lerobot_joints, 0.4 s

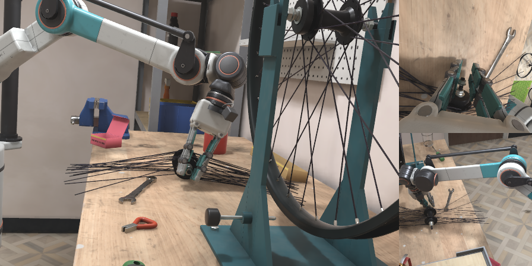R joints -15 56 105 -20 102 -118, 792 125 43, -11 -37 -92, -73 -60 33, 23. Torso joints 18. Camera 1303 -673 275, -52 84 -15, 84 54 10
{"j1.pos": -15.4, "j2.pos": 56.0, "j3.pos": 105.1, "j4.pos": -19.6, "j5.pos": 101.8, "j6.pos": -118.2, "grip.pos": 19, "t1.pos": 18.3}

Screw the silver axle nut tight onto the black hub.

{"j1.pos": -10.6, "j2.pos": 38.0, "j3.pos": 119.1, "j4.pos": -4.9, "j5.pos": 73.1, "j6.pos": -117.1, "grip.pos": 19, "t1.pos": 18.2}
